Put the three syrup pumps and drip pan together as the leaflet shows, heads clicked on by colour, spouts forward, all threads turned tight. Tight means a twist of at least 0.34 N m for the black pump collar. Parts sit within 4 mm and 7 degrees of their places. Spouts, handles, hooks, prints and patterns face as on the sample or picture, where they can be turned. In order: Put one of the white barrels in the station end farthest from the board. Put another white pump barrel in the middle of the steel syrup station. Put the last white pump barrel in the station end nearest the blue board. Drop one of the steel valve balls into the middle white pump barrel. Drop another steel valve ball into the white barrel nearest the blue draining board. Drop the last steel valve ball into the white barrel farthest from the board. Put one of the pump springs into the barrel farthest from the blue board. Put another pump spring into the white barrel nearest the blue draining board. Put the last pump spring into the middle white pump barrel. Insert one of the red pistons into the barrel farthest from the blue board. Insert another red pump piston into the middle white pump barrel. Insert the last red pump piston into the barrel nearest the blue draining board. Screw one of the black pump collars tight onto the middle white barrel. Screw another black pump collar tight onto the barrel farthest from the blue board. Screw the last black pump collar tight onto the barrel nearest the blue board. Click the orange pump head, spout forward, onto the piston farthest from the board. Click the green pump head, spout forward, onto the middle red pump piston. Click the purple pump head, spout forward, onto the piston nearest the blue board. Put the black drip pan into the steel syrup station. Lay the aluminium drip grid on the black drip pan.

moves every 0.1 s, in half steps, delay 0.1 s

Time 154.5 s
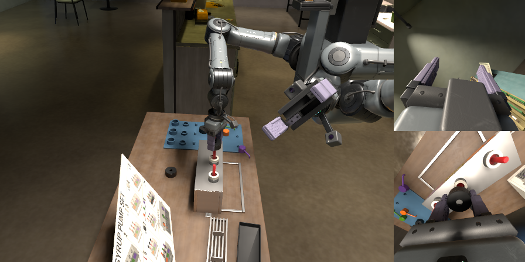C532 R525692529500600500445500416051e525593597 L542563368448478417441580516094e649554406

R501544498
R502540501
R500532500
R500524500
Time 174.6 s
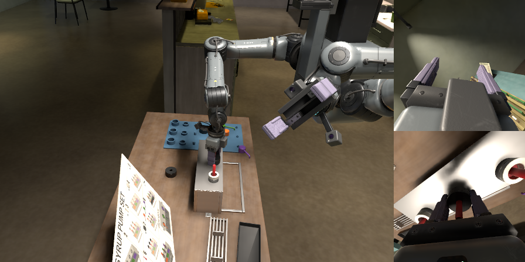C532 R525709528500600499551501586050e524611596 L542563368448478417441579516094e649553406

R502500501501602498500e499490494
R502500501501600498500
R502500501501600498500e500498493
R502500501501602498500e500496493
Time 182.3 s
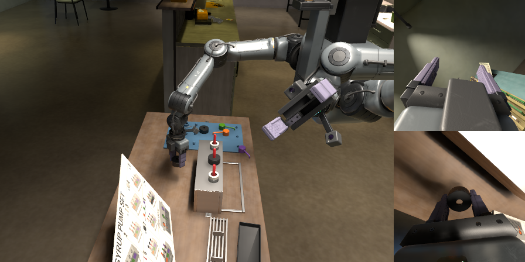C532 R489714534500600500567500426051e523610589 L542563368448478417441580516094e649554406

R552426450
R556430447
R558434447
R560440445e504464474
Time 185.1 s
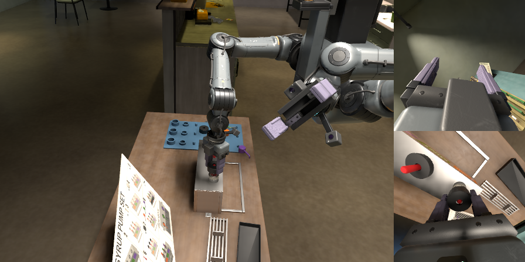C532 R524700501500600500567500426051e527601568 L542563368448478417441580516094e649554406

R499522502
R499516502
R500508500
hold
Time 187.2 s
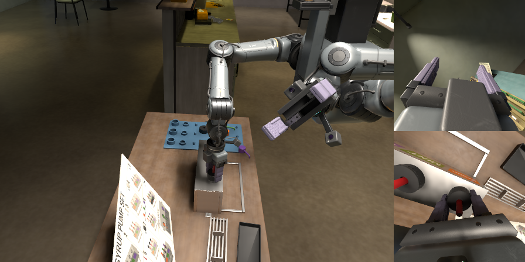C532 R524707501500600500549499413051e526608568 L542563368448478417441580516094e649554406

R498502503502512501500
R499502502500512500500
R500502500502512501500e501500494
R500502500502508501500
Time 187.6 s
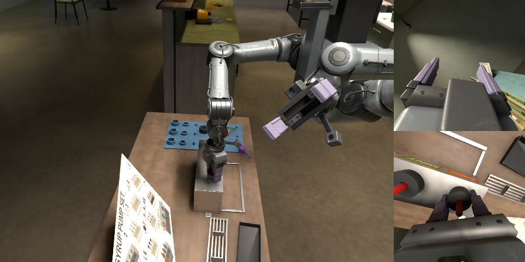C532 R524707501500600499542499409051e526608569 L542563368448478417441580516094e649554406

hold
hold
R500502500500500500512
hold
hold
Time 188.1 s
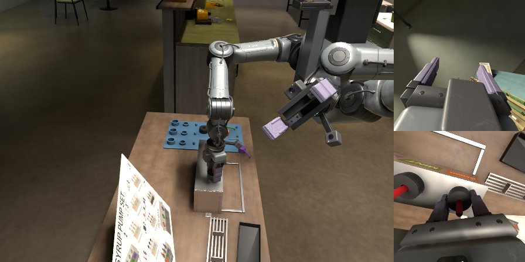C532 R524707501500600500539499408051e526608569 L542563368448478417441580516094e649554406

R500502500
hold
hold
R500500500500476500500
R500500500500432500500e501476491
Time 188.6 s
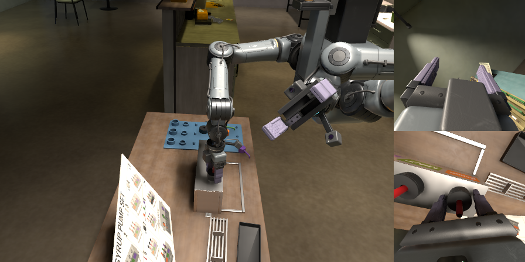C532 R524707501500600500541500409063e527608568 L542563368448478417441580516094e649554406

R500500500500402500500
R500500500500394500500
R500500500500394500500e506464487
R500498500500394500500
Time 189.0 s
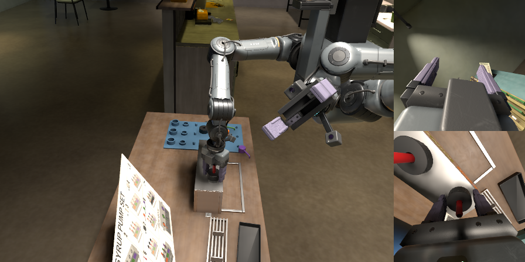C532 R524708501500600500591500459063e528601565 L542563368448478417441580516094e649554406

R502498501500392500500
R502500501500392500500e510464483
R499500502500392500500
R498500499500394500500e505486491
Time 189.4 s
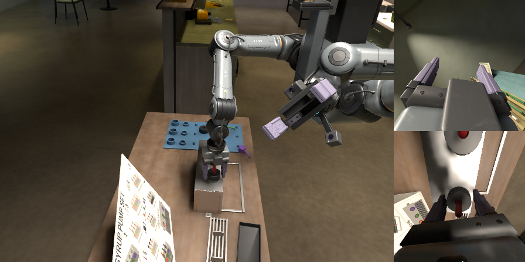C532 R524707501500600500596500529063e529595562 L542563368448478417441580516094e649554406

R500500500500394500500e499502502
R500500500500394500500e499502502
R499500502500394500500e501498498
R500500500500392500500e500500500
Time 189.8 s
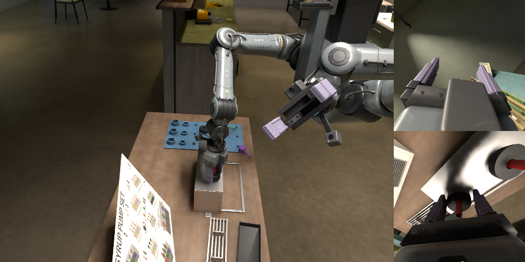C532 R524707501500600500545500589063e530593561 L542563368448478417441580516094e649554406

R500500500500392500500e498504503
R500500500500392500500e501498498
R499500502500392500500e502496497
R500500500500392500500e499502502
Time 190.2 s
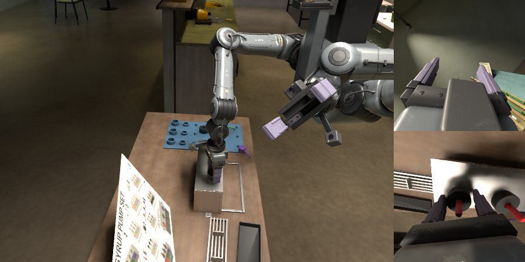C532 R524707501500600500465500594063e530593561 L542563368448478417441580516094e649554406

R500500500500394500500e498504503
R498500499500394500500e500500500
R498500499500392500500e500500500
R500500500500392500500e500500500
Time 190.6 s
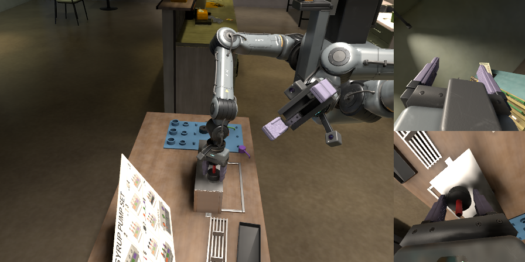C532 R524707502500600500408500539063e530593561 L542563368448478417441580516094e649554406

R500500500501394498500e501498498
R500500500501394498500e500500500
R500500500500392500500e499504502
R500500500500392500500e501496498
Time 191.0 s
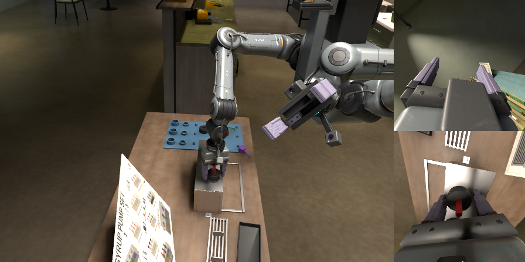C532 R524707501500600500409500459063e530593561 L542563368448478417441580516094e649554406

R500500500500392500500e501496498
R499500497500394500500
R501500498500418500500
R500498500500460500500
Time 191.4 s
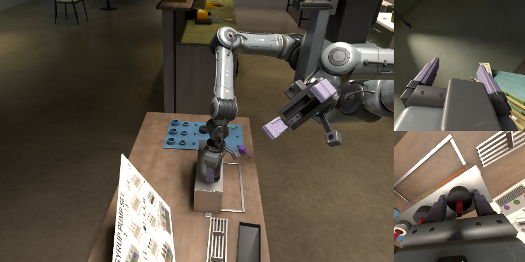C532 R524707501500600500475500403063e531590559 L542563368448478417441580516094e649554406

R500500500
hold
hold
R500500500500502500483
hold
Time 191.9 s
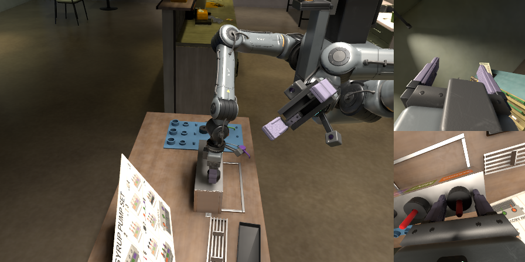C532 R524707501500600500484500401063e531590559 L542563368448478417441580516094e649554406

hold
hold
hold
hold
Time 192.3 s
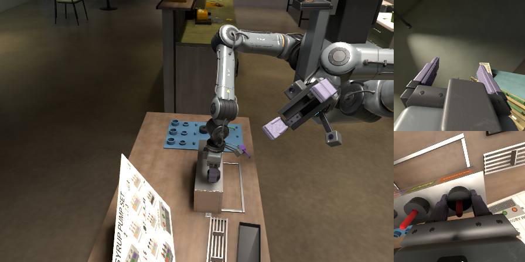C532 R524707501500600500484500401051e531590559 L542563368448478417441580516094e649554406

R500500500500522500500
R500500500500562500500
R500500500500592500500
R500500500500600500500
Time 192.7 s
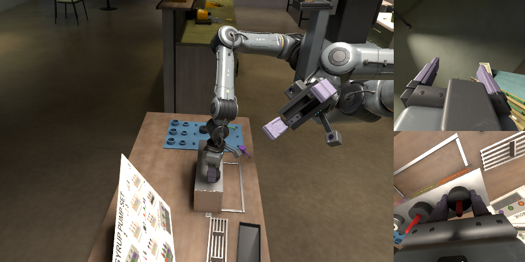C532 R524707501500600500463500407051e530592560 L542563368448478417441580516094e649554406

R500500500500600500500
R499500502500600500500
R499500502500600500500
R499500502500600500500
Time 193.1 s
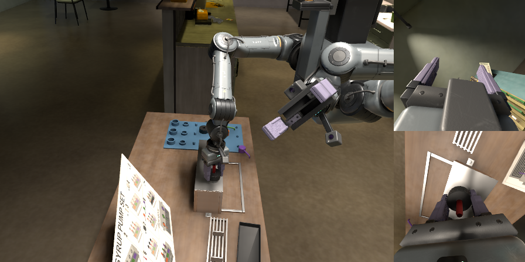C532 R524707501500600500409500459051e528599564 L542563368448478417441580516094e649554406

R499500502500600500500
R499500502500600500500
R499500502500602500500
R499500502500602500500e498520508
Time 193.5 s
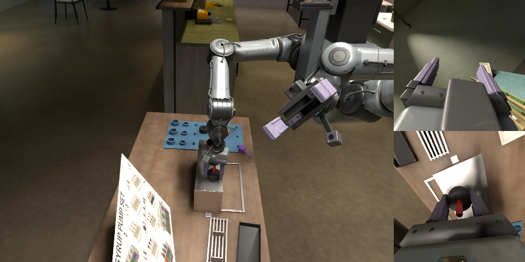C532 R524708501500600500406500533051e527607568 L542563368448478417441580516094e649554406

R499500502500600500500e499502502
R499500502500600500500e498498499
R499500502502600501500e502502501
R499500502502600501500e500498500 Le500502500
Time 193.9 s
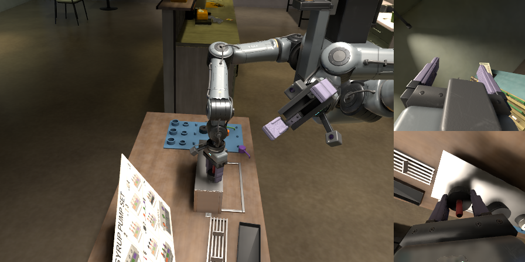C532 R524708501501600500464500593051e526609569 L542563368448478417441580516094e649553406

R499500502502602501500e502498501
R501500503502600501500e502496501
R501500503502600501500e499500497
R501500503502600501500e501498498
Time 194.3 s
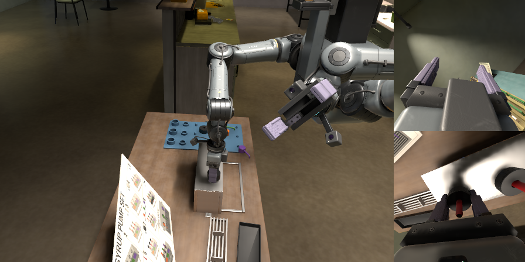C532 R524708501500600500539500592051e526609569 L542563368448478417441580516094e649554406

R501500503502602501500e501500498
R501500503502600501500e500494493
R501500503502600501500e501500498
R501500503500600500500e498498499
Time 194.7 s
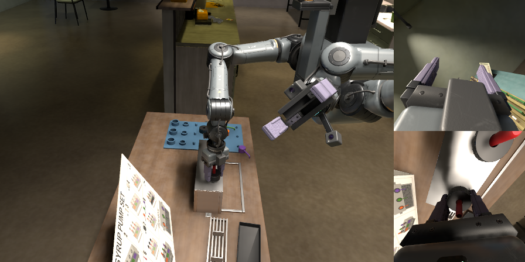C532 R524708501500600499588500547051e526609569 L542563368448478417441580516094e649554406

R501500503500602500500e498502499
R501500503503600499500e502500497
R501500503501600498500e499502497
R501500503500602500500e499496497
